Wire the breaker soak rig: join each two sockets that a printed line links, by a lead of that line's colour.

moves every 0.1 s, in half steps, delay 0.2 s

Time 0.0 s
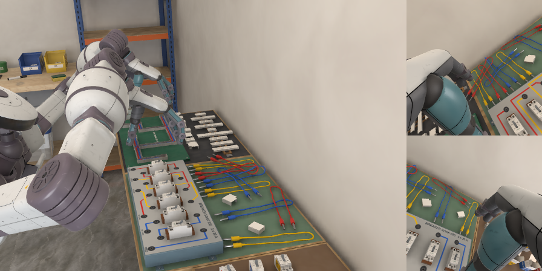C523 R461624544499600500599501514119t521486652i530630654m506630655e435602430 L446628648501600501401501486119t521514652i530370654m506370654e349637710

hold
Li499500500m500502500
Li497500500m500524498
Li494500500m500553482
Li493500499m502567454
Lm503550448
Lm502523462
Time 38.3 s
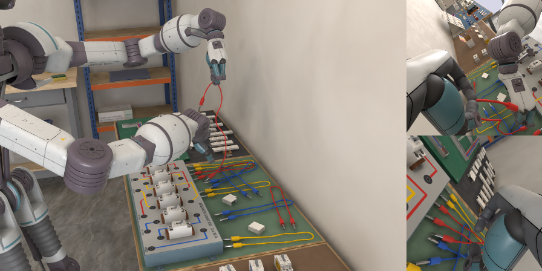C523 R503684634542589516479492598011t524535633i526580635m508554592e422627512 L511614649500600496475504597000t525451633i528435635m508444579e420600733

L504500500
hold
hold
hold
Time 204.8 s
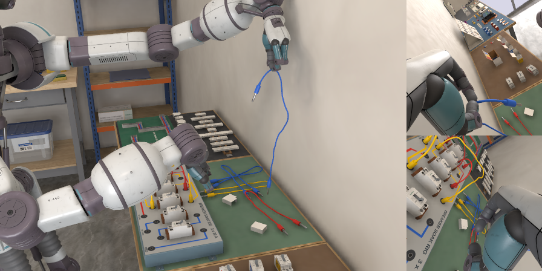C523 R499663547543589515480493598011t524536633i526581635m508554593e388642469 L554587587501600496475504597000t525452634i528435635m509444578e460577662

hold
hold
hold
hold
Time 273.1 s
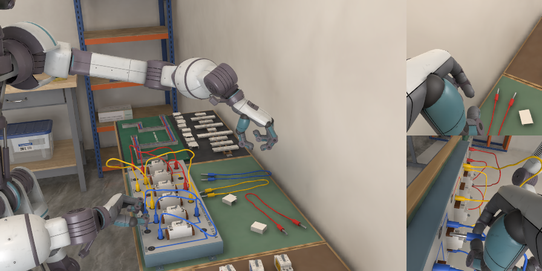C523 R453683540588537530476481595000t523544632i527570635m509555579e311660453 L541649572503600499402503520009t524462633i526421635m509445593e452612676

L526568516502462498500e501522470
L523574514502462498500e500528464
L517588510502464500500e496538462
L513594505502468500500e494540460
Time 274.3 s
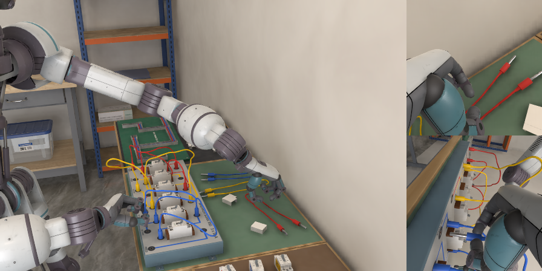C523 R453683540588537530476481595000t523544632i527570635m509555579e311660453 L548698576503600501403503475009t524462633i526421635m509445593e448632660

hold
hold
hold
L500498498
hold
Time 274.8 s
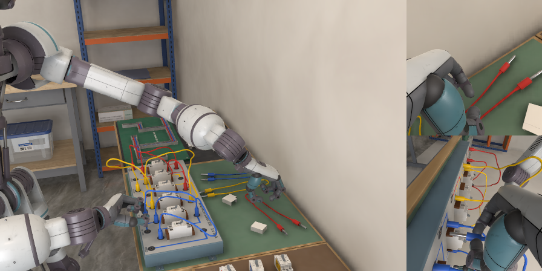C523 R453684540588537530476481595000t524543632i527570635m509556579e311660453 L548698576503600501403503475009t524462633i526421635m509445593e448632660

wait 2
R500502500
R500506500
R500508500
R500510502498500500500
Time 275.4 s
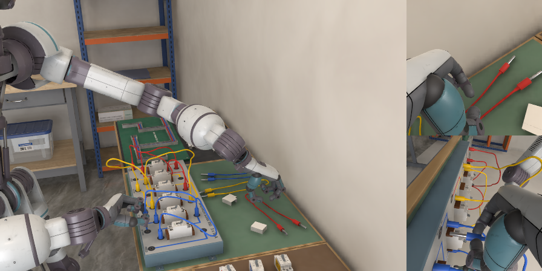C523 R453684540588537530476481595000t524543632i527570635m509556579e311660453 L548698576503600501403503475009t524462633i526421635m509445593e448631660

R500512502
R500512500
R500512500
R500510500
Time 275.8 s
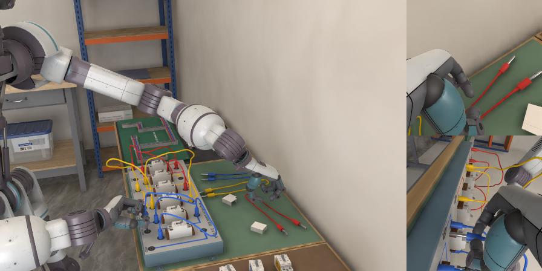C523 R453686540588537530476482595000t524543632i527570635m509556579e311661454 L548698576503600501403503475009t524462633i526421635m509445593e448631660

R500510500
R500512500
R500512500
hold
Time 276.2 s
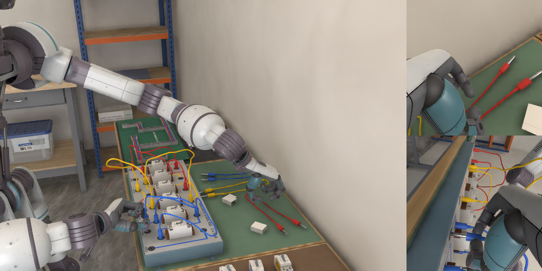C523 R453689540588537530476482595000t524543632i527570635m509556579e311662456 L548698576503600501403503475009t524462633i526421635m509445593e448631660

L500500500
hold
hold
R500508502499498506500
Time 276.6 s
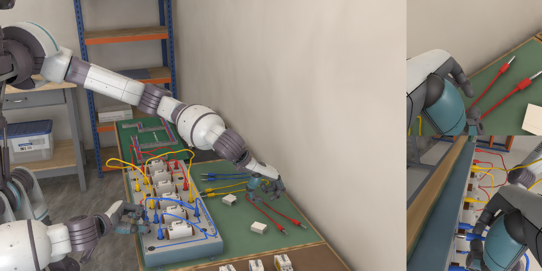C523 R453690540588537530476482595000t524543632i527570635m509556579e310663456 L548698576503600501403503475009t524462633i526421635m509445593e448631660

R502516502497498512500
R502522500497500510500e517486486
R498530500t506521490
R498530500
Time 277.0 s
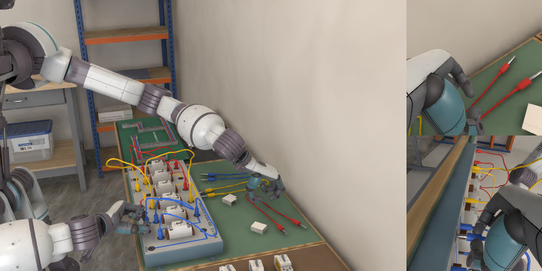C523 R453692540586542530476482595000t523544632i527570635m509556579e313661454 L548698576503600501403503475009t524462633i526421635m509445593e448631660

R498532500
R500526500
R500524500t505520489
hold
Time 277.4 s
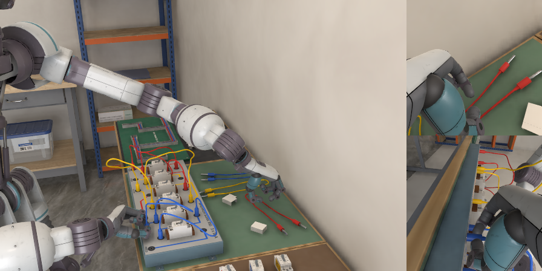C523 R453696540586543529476482595000t522544632i527570635m509556579e313662455 L548698576503600501403503475009t524462633i526421635m509445593e448632660

hold
R500510500
R500502500
hold
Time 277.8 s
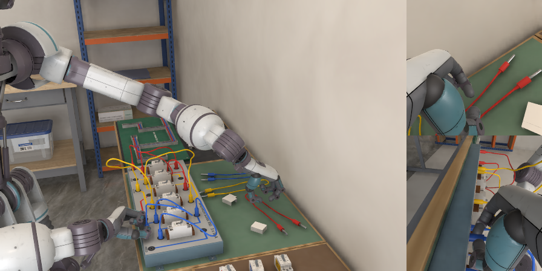C523 R453696540585543529476482595000t519545631i527570635m509556579e313662455 L547698576503600501403503475009t524462633i526421635m509445593e448632660

hold
hold
hold
R500504500
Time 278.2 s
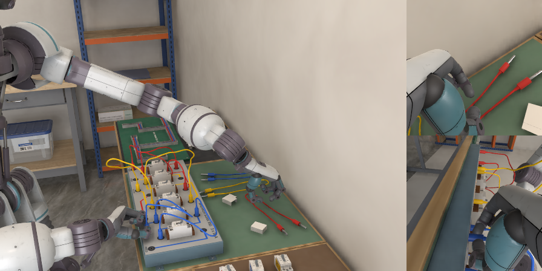C523 R453696540585543529476482595000t520544631i527570635m509556579e313662455 L548698576503600501403503475009t524462633i526421635m509445593e448632660

R500502500t504511495i503488494 L502512496
R500500500t500501500i500498500 L505534485
R498500500t500499500i499500500 L506550481
Ri499501500 L506554483
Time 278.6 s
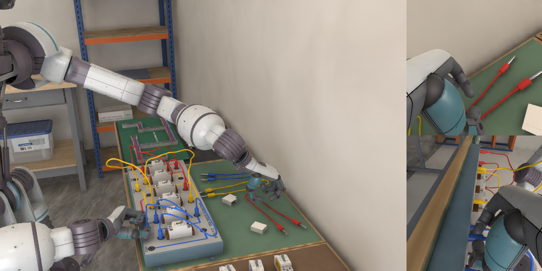C523 R453696540585543529476482595000t520544632i529570635m509556579e313662455 L548699575503600500403503475009t524462633i526421635m509445593e448633658

R498492498t501500499i500501499 L505546487
R494476499t500500499i500501499 L502536496
R485454495t500496500i499504499e495466470 L500522500
R473432493t502491502i498509499m500499506
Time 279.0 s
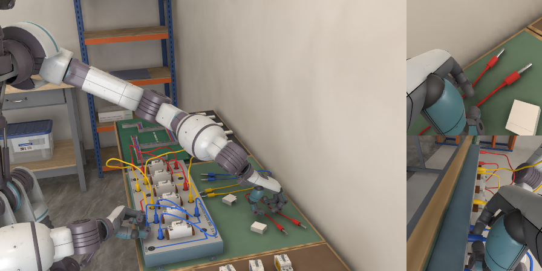C523 R452695540585543529476482595002t520542632i527572635m509556579e312661454 L549710572503600501403503475009t524462633i526421635m509445593e446636652

R467416491t503494501i499508500m500500507
R471408493t503497501i499505501m500500507e491436453
R481400496498500504500m500500507
R492396499495502511500m500499506
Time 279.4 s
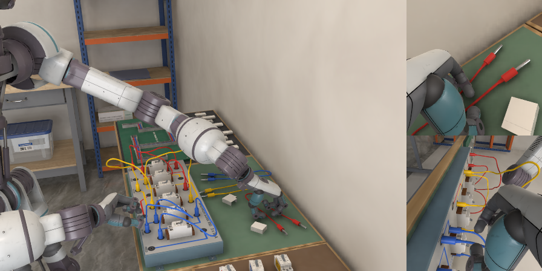C523 R447679538585543529477482596012t522535633i526580634m509555584e310648444 L549711572503600501403503475009t524462633i526421635m509445593e446637652

R500414500495502511500t501500500m500499506
R502456500
hold
hold
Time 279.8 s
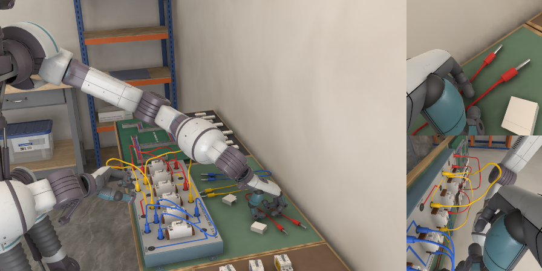C523 R445659538583549526479484596012t524535633i526581635m509554592e314634436 L549711572503600501403503475008t524462633i526422635m509445593e446637652

R500502500 L500504500
hold
R502480502498500504500 Lt500499500i500503500
R504436502493502513500 Lt500497500i500505500
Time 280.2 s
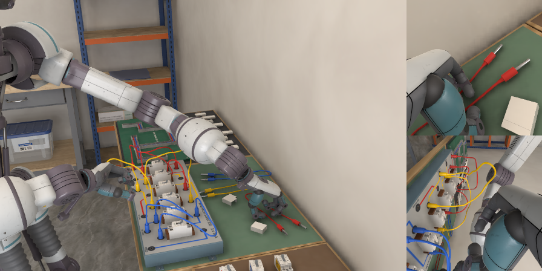C523 R444659538583549527479483596012t524535633i526581635m509554593e314635436 L549711572503600501403503475008t524462633i526421635m509445593e446637652

R514404501490504521500e559462484
R530396503488504523500e583506510 Lt500496500i500505500
R553414505488504525500e610540531 Lt500497500i501505500
R573440509490504525500e631532539 Lt500497500
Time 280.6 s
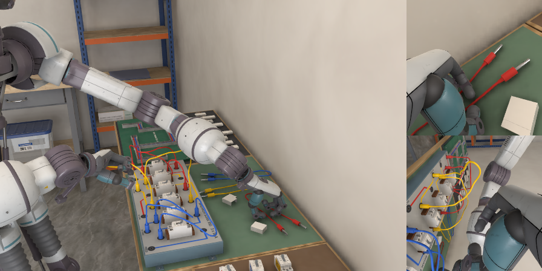C523 R446645538578559523482486597012t524535633i526581635m509554593e326631434 L549711572503600501403503475004t524460633i527426635m509445593e446637652

R590462511490504523500e639512540 Lt500497500i501505500
R600480512488504523500 Lt500496500i500504500
R604492514488504525500 Lt500496500i500504500
R608494513488504525500 Lt500496500i500504500
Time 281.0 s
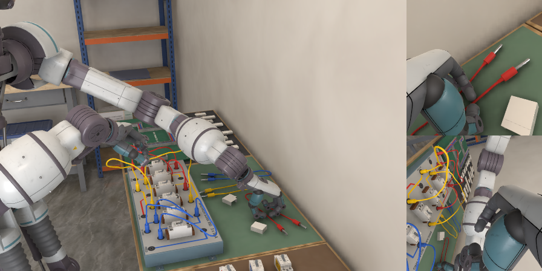C523 R462634539566573516486491599012t524535633i526581635m509554593e355634443 L549711572503600501403503475000t524457633i528431635m509445593e446637652

R608498513488504523500 Lt500496500i500504500
R608504513490504519500 Lt500496500i500504500
R602514514491504515500 Lt500495500i500504500
R583538510493504511500
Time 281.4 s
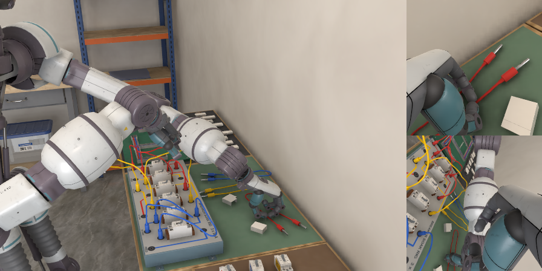C523 R485633541552585508490497599012t524535633i526581635m509554593e382630456 L549711572503600501403503475000t524453633i528435635m509445593e446637652

R559558506 Lt501495497i501505497
R530566501 Lt502486492i503513492m500500497
R508554499500500498500 Lt504478486i505520486m500501496
R500530500 Lt504476485i505522485
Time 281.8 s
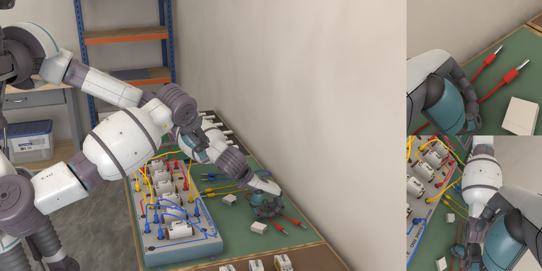C523 R501642543545589504492500600012t524535633i526581635m509554593e392631464 L549711572503600500403503475000t524452634i528435636m509445593e446637652

R500510500 Li505521485m500500496
Lm500500496
Lm500500496
Lm500500496
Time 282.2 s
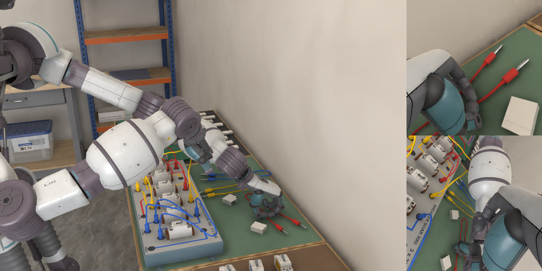C523 R501648543546589504491500600012t524535633i526581635m509554593e391633464 L549711572503600500403503475000t524452634i528436635m509446588e446637652

Lm500500496
Lm500500496
Lm500500496
Lm500499497
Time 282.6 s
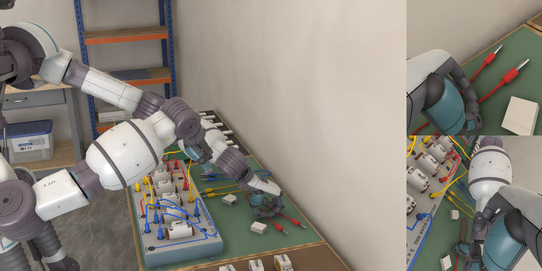C523 R501648543546589504491500600012t524535633i526581635m509554593e390633464 L549711572503600500403503475000t524452634i528435635m509446582e446637652

hold
R502502498 Lm500499499
hold
L500494500e504490502
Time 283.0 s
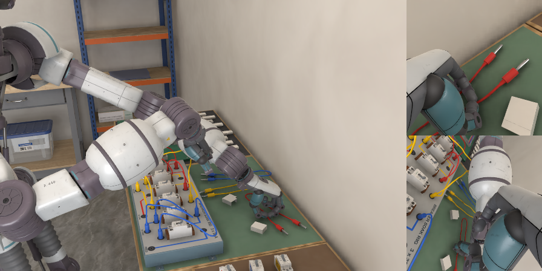C523 R501648543546589504491500600012t524535633i526581635m509554593e390633464 L549711572503600500403503475000t524452634i528435635m509445579e446637652

L500480500
L500454502
L498434504
L499422512
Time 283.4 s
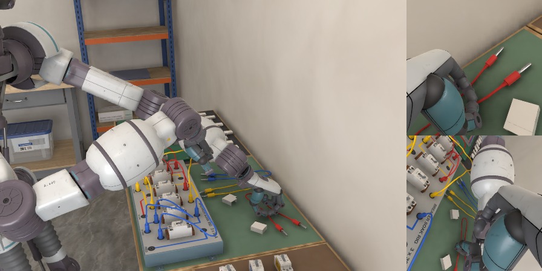C523 R501648543546589504491500600012t524535633i526581635m509554593e390632464 L549707572503600501403504475000t524452634i528435635m509444579e447634654

L498418524e512466537
L497418528500506502500e511462549
L497418530500520502500e508462560
L495424527500530502500e502466564
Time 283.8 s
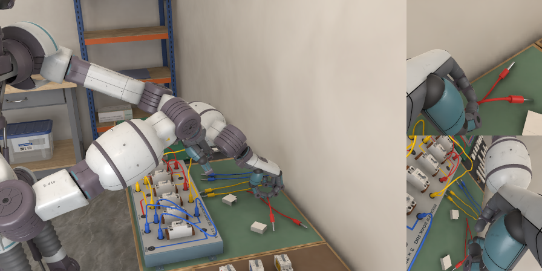C523 R501648543546589504491500600012t524535633i526581635m509554593e390632464 L549688576504600501403504477000t524452634i528435635m509444579e449628662

L496428520500536500500e500466560
L496436517500538502500
L495442513500538502500
R500502500 L495446511498538502500
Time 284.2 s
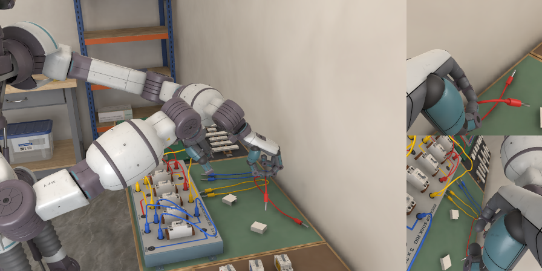C523 R501648543546589504491500600012t524535633i526581635m509554593e390632464 L548673581504600501400504502000t524452634i528435635m509444579e450620675

L497450512498540502500
L497450512498540500500
L495450511498538500500
L495452511498538502500e499470528
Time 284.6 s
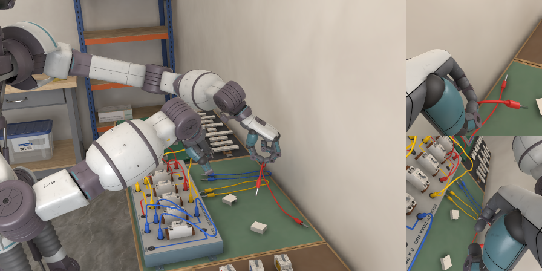C523 R501648543546589504491500600012t524535633i526581635m509554593e390633464 L547661584504600500405504531000t524452634i528435635m509444579e449615684

L497452510498538502500e500468522
L499452510498538500500e500474518
L497452508498538500500
L497452508500538502500
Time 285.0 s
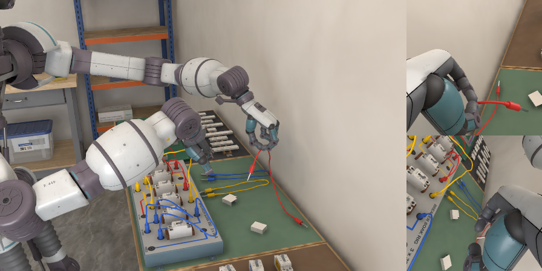C523 R501648543546589504491500600012t524535633i526581635m509554593e390632464 L546651586504600498418504557000t524452634i528435636m509444579e449609689

L497450508500538502500
L496446504498538502500
L496446504498538502500
L494444501500538502500
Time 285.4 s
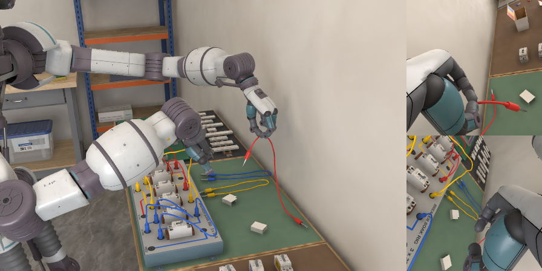C523 R501648543546589504491500600012t524535633i526581635m509554593e390632464 L545639587503600497438504578000t524452634i528435636m509444579e450604689

L492440499500538500500
L492434497500536500500
L492432499500534502500e518462474
L492430497500526502500
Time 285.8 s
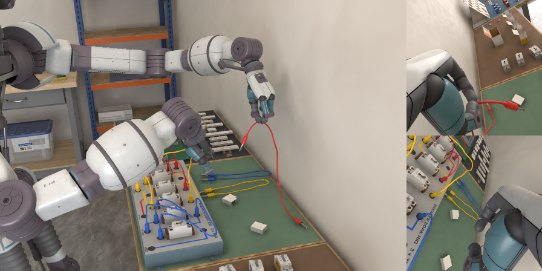C523 R501648543546589504491500600012t524535633i526581635m509554593e390632464 L543626587502600497462504593000t524452634i528435636m509444579e452600685

L492434497500514502500
L492438497
L492436499
L486440497
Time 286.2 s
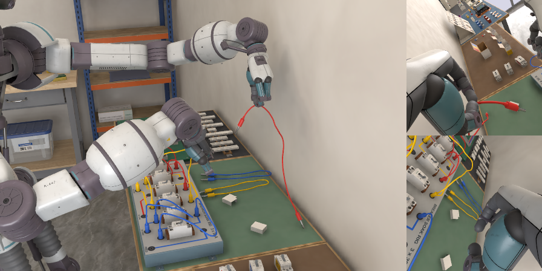C523 R501648543546589504491500600012t524535633i526581635m509554593e390633464 L541612587501600496475504597000t524452634i528435636m509444579e455592682

L479442494
L467450491e499474510
L457458488
R512510515 L448468487500502500500
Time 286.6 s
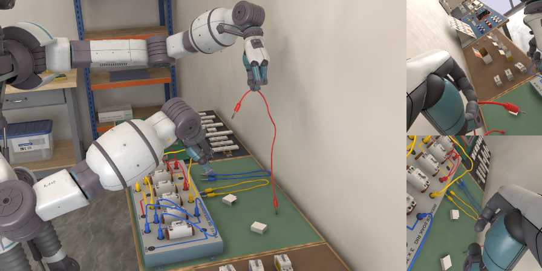C523 R501648543546589504491500600012t524535633i526581635m509554593e390633464 L536599586501600497474503597000t524452634i528435636m509444579e455587683

R530526539 L444484483
R548542560 L450502487
R559548572 L463520494
R564550576 L488536501
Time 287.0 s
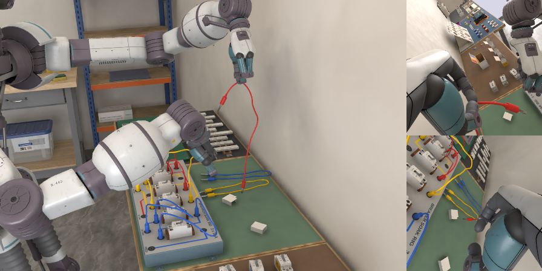C523 R507653550546589504491500600012t524535633i526581635m509554593e396634471 L525595582501600497475503597000t524452634i528435636m509444579e453587687

R562550578 L517542510
R562550574 L538542516
R560552574 L546536518
R555560569 L550532519e505502487
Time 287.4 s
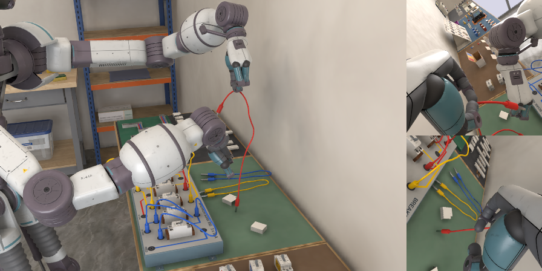C523 R521664566545589504491500600012t524535633i526581635m509554593e406637488 L527604584501600497475503597000t524452634i528435636m509444579e452591688

R548572562 L552528521
R532576543500500500500e517510555 L548522519
R514572519 L538518516
R504548502 L523510510
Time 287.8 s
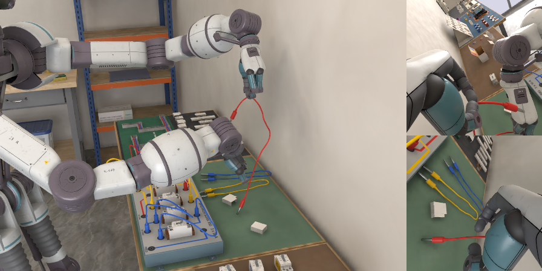C523 R531679579545589504491500600012t524535633i526581635m509554593e413638504 L538610589500600496475503597000t524452634i528435636m509444579e454592685

R498522498 L508504501
R498500498
hold
hold
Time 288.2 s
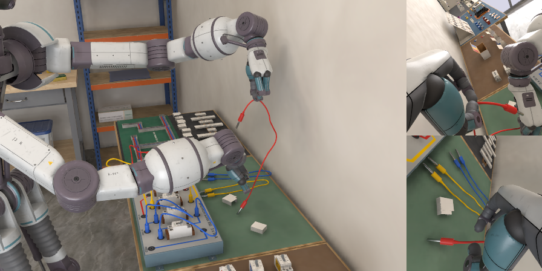C523 R532685579546589504492500600012t524535633i526581635m509554593e413640505 L541611590501600497475503597000t524452634i528435636m509444579e454592683

hold
hold
L502500500
hold
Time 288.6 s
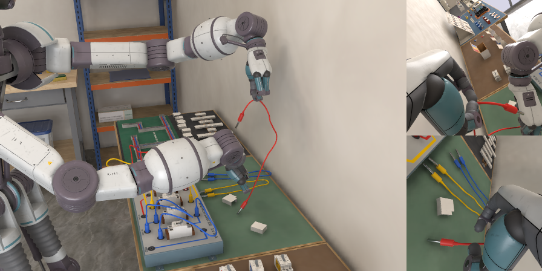C523 R532686579546589504492500600012t524535633i526581635m509554593e413640505 L541612590501600497475503597000t524452634i528435636m509444579e454592684

hold
hold
hold
hold
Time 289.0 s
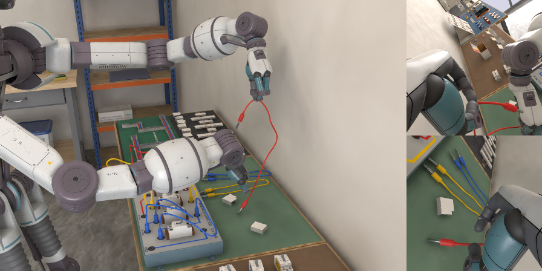C523 R532685579546589504492500600012t524535633i526581635m509554593e413640505 L541611590501600497475503597000t524452634i528435636m509444579e454592683

hold
hold
hold
hold
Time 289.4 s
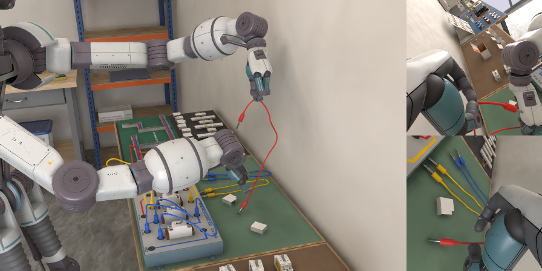C523 R532685579546589504492500600012t524535633i526581635m509554593e413640505 L541612590501600497475503597000t524452634i528435636m509444579e454592683

hold
hold
hold
hold
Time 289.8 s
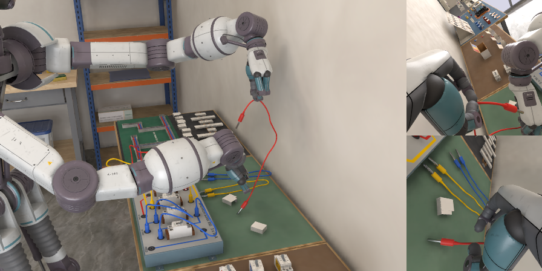C523 R532685579546589504492500600012t524535633i526581635m509554593e413640505 L541612590501600497475503597000t524452634i528435636m509444579e454592683

hold
R496516500498500502500
R492534499495498507500
R490550499491494511500
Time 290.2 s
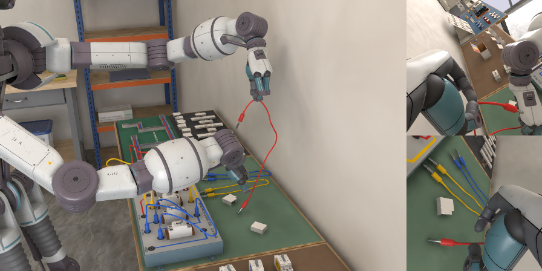C523 R531687579545589503492501600012t524535633i526581635m509554593e413641505 L541611590501600497475503597000t524452634i528435636m509444579e454592683

R490554499489494513500
R498552502491496511500
R510548501495496507500
R519534504
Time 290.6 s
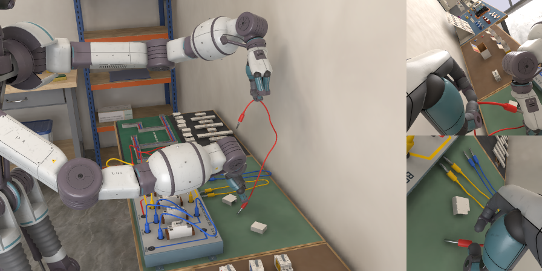C523 R530698579538593499488506599012t524535633i526581635m509554593e415640511 L541612590501600497475503597000t524452634i528435636m509444579e454592683

R518520502
R512508501
R504504500
hold
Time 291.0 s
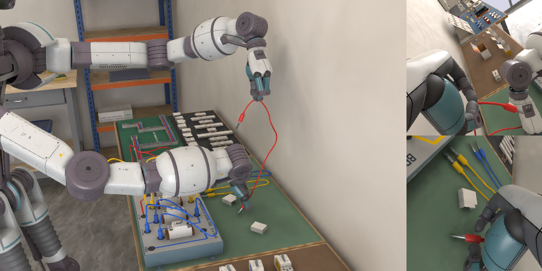C523 R533703579537593498486507599012t524535633i526581635m509554593e417639518 L541611590501600497475503597000t524452634i528435636m509444579e454592683

R498500500
hold
hold
hold
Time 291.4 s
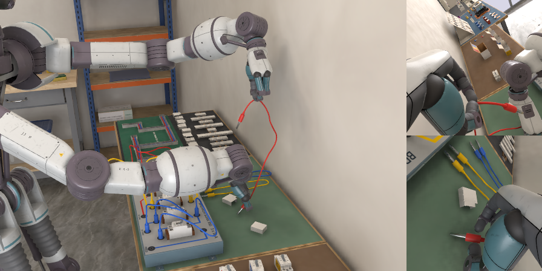C523 R533703579537593498487507599012t524535633i526581635m509554593e417639518 L541611590501600497475503597000t524452634i528435636m509444579e454592683

R502502500t500503500i500496500
R502502498500500502500t500505500i501495500
Ri501495500
Ri501495500
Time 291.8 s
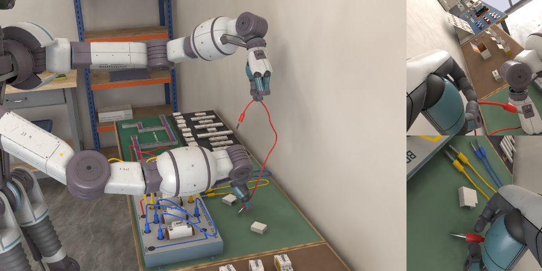C523 R533704579536593498486507599008t524538633i526578635m509554593e418639518 L541612590501600497475503597000t524452634i528435636m509444579e454592683

Ri500495500
Rt500502500i500495500
Rt500503500i500495500
Rt500502499i500497498
